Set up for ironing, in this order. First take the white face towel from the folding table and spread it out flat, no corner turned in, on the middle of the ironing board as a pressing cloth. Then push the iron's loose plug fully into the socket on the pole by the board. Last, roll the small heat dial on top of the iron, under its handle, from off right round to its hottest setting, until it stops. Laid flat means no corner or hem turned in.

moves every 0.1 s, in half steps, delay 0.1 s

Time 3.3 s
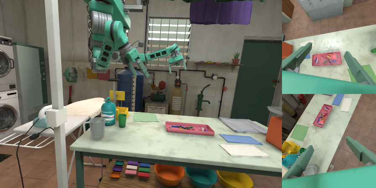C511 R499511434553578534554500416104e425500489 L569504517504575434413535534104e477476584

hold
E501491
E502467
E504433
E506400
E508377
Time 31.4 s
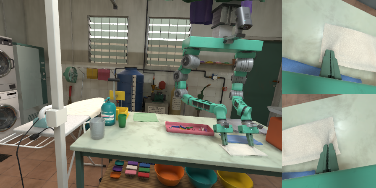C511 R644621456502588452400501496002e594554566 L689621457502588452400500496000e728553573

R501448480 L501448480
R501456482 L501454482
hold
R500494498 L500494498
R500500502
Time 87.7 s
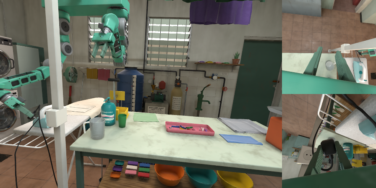C511 R346579439574565514456532584035e328504514 L440491429485585450404500529040e452487542

R513486483522524475500
R511486482521524473500
R511484482521524473500
R511484482521524473500
R511484482522524475500
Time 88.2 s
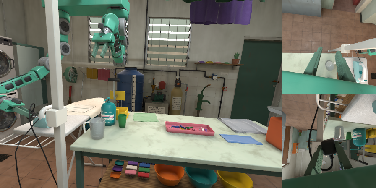C511 R349576435589545508481521596035e324502507 L440491429485585450404500529040e452487542

R508486480521524473500
R508486480522522475500
R508486480520522476500
R508486480518520478500
R506490487513516483500
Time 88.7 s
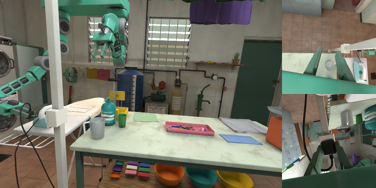C511 R351572430597525496503505600035e321500502 L440491429485585450404500529040e452487542

R502492489510512488500
R501496496
hold
hold
hold
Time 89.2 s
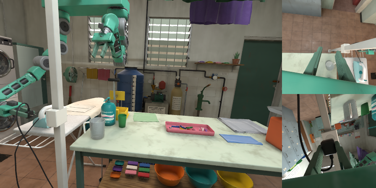C511 R351571429598520492508500600035e321500502 L440491429485585450404500529040e452487542

hold
R524498497500500498500
R550496495
R572496494499500496500
R574496494
R570496493499502496500
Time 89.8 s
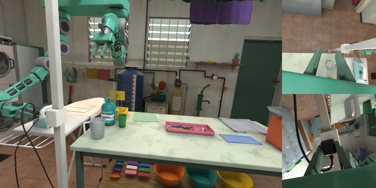C511 R363571428598519492508500600035e326502504 L440491429485585450404500528040e452487542

R562496492
R550498496
R536498497
R520498498
hold
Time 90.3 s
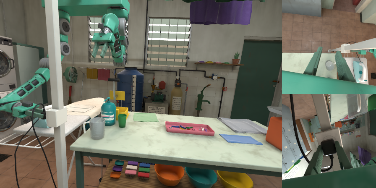C511 R374570427598518491509500600035e329503506 L440491429485585450404500529040e452487542

hold
hold
hold
R502500500
R508500498
R512500500
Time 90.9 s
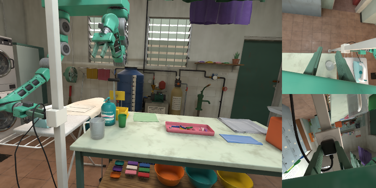C511 R375570426598518491509500600035e330503506 L440491429485585450404500529040e452487542

R512500500
R512500500
R512500498
R514500497
R516500497500500500500
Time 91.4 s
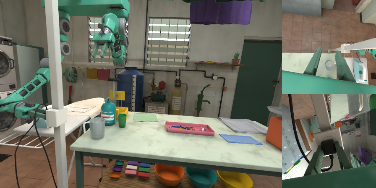C511 R378570426598518491509500600035e330503507 L440491430485585450404500529040e452487542

R518500497
R518500497
R518500497
R520500496
R524500495
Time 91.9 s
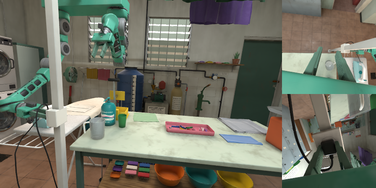C511 R380570426598518492508500600035e331503507 L440492430485585450404500529040e452487542

R528500497
R532500496
R534500496
R534500496
R538500495
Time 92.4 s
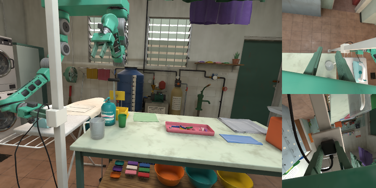C511 R381570426598518492508500600035e331503507 L439492430484585450404499529040e452487542

R542500496
R548500495
R512500498
hold
hold
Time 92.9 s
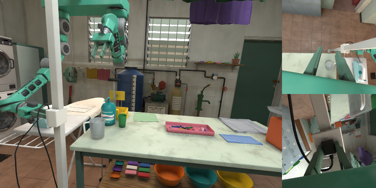C511 R381570426598518492508500600035e331503507 L440491430485585450404500528040e452487542

hold
hold
hold
R510500498
R506500499500500500513
hold
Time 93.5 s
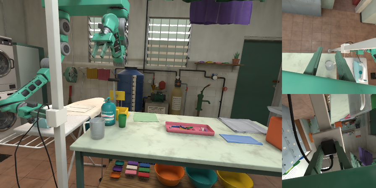C511 R381570426598518492508500600035e331503507 L440491430485585450404500528040e452487542

hold
hold
R504500499
hold
hold
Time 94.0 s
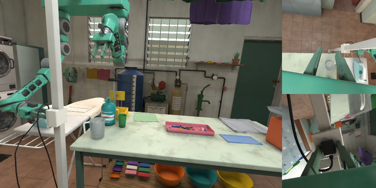C511 R381570426598518492508500600047e331503507 L440491430485585450404500529040e452487542

R500500498
R492500500
R476500501
R458500504
R440500505
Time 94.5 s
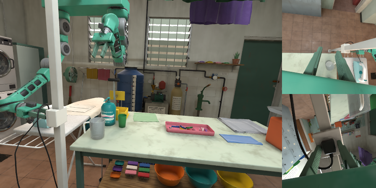C511 R377570426598518492508500600048e330503507 L440491429485585450404500529040e452487542

R434500507
R452502505
hold
hold
hold
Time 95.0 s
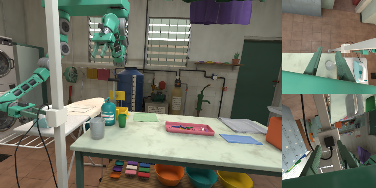C511 R368570427598518492509500600048e327502505 L440491429485585450404500529040e452487542

hold
hold
hold
R498498498
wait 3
R476496503
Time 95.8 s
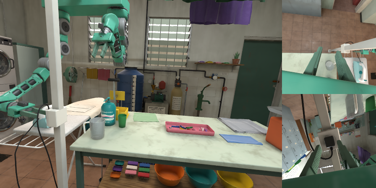C511 R367570427598518492508500600048e327502505 L440491429485585450404500529040e452487542

R448492506504502499497
R419486515522508498500
R410484528544514496491
R408486542566520493500
R411486548580524491489
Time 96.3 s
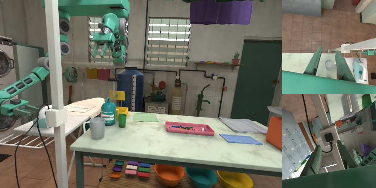C511 R354568430598518489513486598045e324502507 L440491429485585450404500529040e452487542

R416488549586526490500
R414486551590528489494
R416488551588526489500
R421492554590526489494
R431498556588528489500
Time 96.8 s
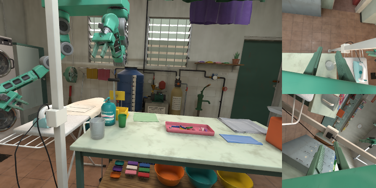C511 R330564443596521481529420553027e320497516 L440491430485585450404500529040e452487542

R441504562589528487495
R452512568589530485500
R460518569586530483495
R472526575586532481500
R483534579586532481496e507494527
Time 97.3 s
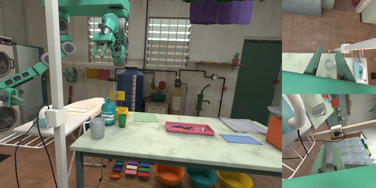C511 R316566460593527474521405476014e319492521 L440491429485585450404500529040e452487542

R493540583584532482500e516502530
R500546587584534480500
R505548589582536480500
R507550588582536480490e526508528
R509552588582536480500e527512523
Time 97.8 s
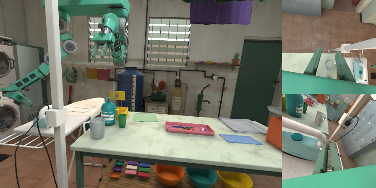C511 R315577481589532468490445417009e323492528 L440491429485585450404500529040e452487542

R510550586578534481500
R507540570564528486500
R504530552547520489500
R503518528527510495500
R500506512
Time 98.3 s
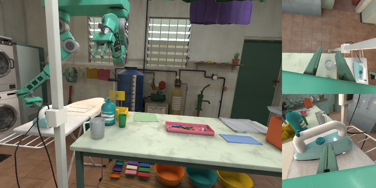C511 R317587497586538465464495407000e326493531 L440491429485585450404500529040e452487542

hold
hold
hold
R520504496
R539508492
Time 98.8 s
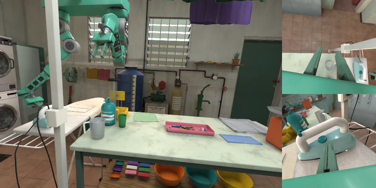C511 R318588499586539466463500407000e327493531 L440491429485585450404500529040e452487542

R555510491
R554510494
R548508495498502500500
R544508496
R536506495
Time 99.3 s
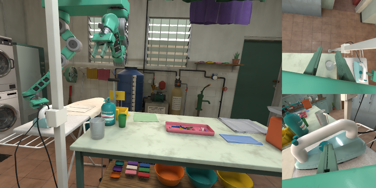C511 R330590497585539466463500407000e334493533 L440491429485585450404500529040e452487542

R530504496
hold
R508500500
R500500500
hold
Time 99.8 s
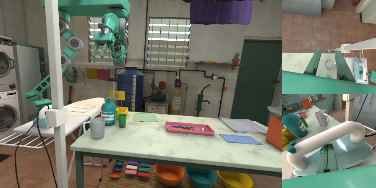C511 R335590497585539465463500407000e339493534 L440491429485585450404500529040e452487542

hold
R500502500
R500506500
R500508500
R500510500
R500500500
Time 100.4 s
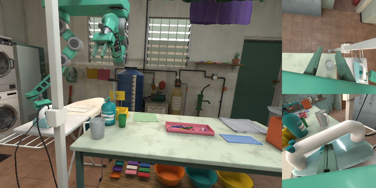C511 R335591497586538465463499407000e338493533 L440491429485585450404500529040e452487542

hold
hold
hold
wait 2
R500504500
R502506500
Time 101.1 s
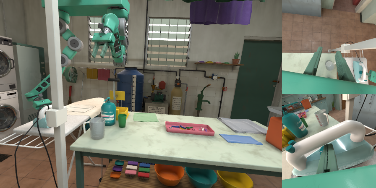C511 R335591497585539465462500407000e338493534 L440491429485585450404500529040e452487542

R498506502
R495506505
R492508510
R490508514
R489508518
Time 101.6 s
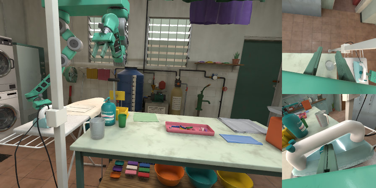C511 R334591497586537465462499407000e337493533 L440491429485585450404500529040e452487542

R492508520
R496508519
R497508519
R499508518
R504508520
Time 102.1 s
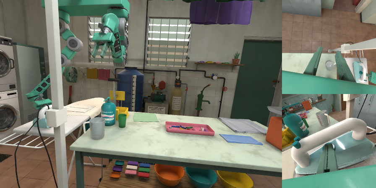C511 R334591500586537464462499408000e337493533 L440491429485585450404500529040e452487542

R506508519
R509508517
R507508517
R505506515
R502500512
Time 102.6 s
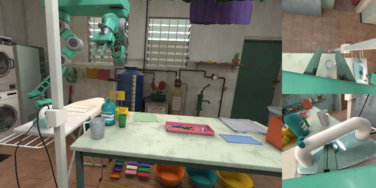C511 R335591502585537464462499408000e339493533 L440491429485585450404500529040e452487542

R500494508
R489494496
R477496486
R481500477
R494500469
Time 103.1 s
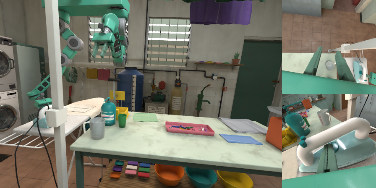C511 R333590502585539465462500407000e338492533 L440491429485585450404500529040e452487542

R511502471
R517504482
R515508495
R506510499
R494508503
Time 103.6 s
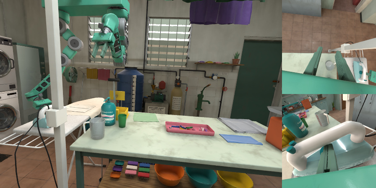C511 R335591497586539465463500407000e338493533 L440491429485585450404500529040e452487542

R489506506
R488508510
R487508515
R485508519
R489508518
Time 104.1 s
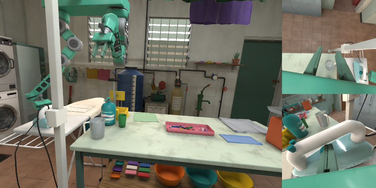C511 R334591498586537465462500407000e337493533 L440491429485585450404500529040e452487542

R493508518
R496508519
R498508521
R502508520
R504508520
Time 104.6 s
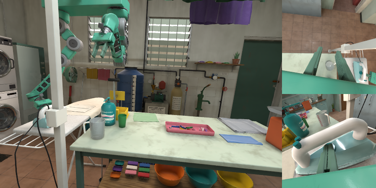C511 R334591500586537464462499408000e337493533 L440491429485585450404500529040e452487542

R508508519
R508508519
R505506517
R503500514
R500494508
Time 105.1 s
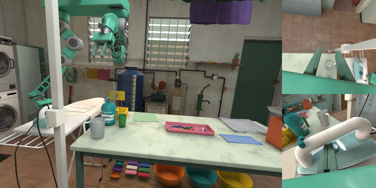C511 R335591502585538464462499408000e339492533 L440491429485585450404500529040e452487542

R489494496
R477496484
R481500475
R496500468
R511502473
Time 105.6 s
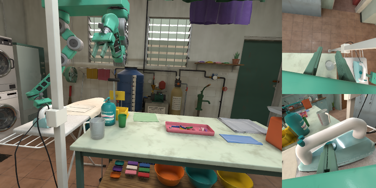C511 R332590500585539465463500407000e337492533 L440491429485585450404500529040e452487542

R517504484
R513508495
R506512499
R496508503
R491506506
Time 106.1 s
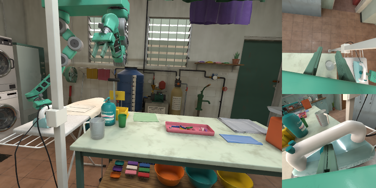C511 R335591497586538465463500407000e337492533 L440491429485585450404500529040e452487542

R488508510
R486508513
R485508517
R487508519
R493508518
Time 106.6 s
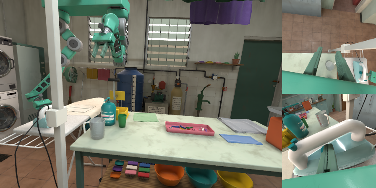C511 R334591498586537465462500407000e336493533 L440491429485585450404500529040e452487542

R496508519
R499508518
R502508520
R506508519e515502503
R507508517e515502503
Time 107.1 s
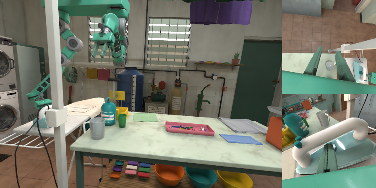C511 R334591501586537464462499408000e338492533 L440491429485585450404500529040e452487542

R507508517e511502502
R505506517e508502500
R503500514e508500500
R502494510
hold
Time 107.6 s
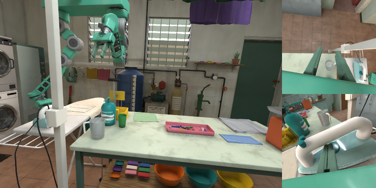C511 R336591503586538465462499407000e340492533 L440491430485585450404500529040e452487542

hold
hold
hold
R476496503
R452492507500500500510
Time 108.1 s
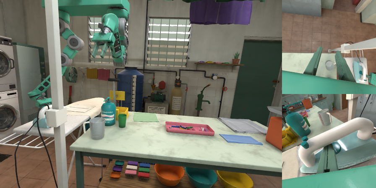C511 R335590503585539465463500407000e339492533 L440491429485585450404500529040e452487542

R429484510
R423474511500500500540
R420454509503500506540
R422440509506500511540
R434436509510500519540
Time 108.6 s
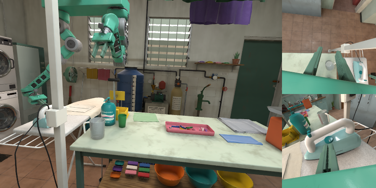C511 R316581506584543466462500407010e330488532 L440491429485585450404500529040e452487542

R445442509511500524540e535466501
R460456506508498523540e543480502
R472468503507498517540e533494502
R486484501504500509540e518498501
R494494501501500504540
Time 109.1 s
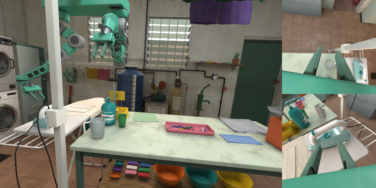C511 R306571507575558470463500407054e337483533 L440491429485585450404500529040e452487542

R500500500500500500540
R500500500500500498540
hold
hold
hold
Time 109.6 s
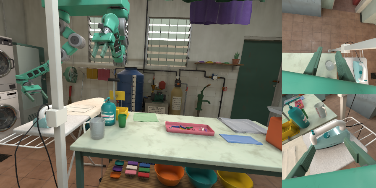C511 R306571507576558470463500407095e337482533 L440491429485585450404500529040e452487542

hold
hold
R502502500
hold
hold
hold
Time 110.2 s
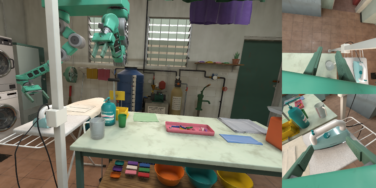C511 R306571507576558470463500407103e337483533 L440491429485585450404500529040e452487542

hold
hold
hold
hold
hold
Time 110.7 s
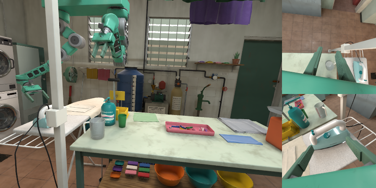C511 R306571507576558470463500407103e337483533 L440491429485585450404500529040e452487542

hold
hold
hold
hold
hold
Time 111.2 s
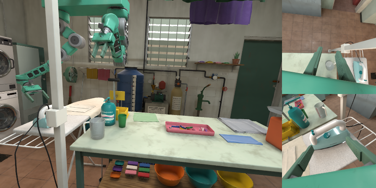C511 R306571507576558470463500407103e337483533 L440491429485585450404500529040e452487542

hold
hold
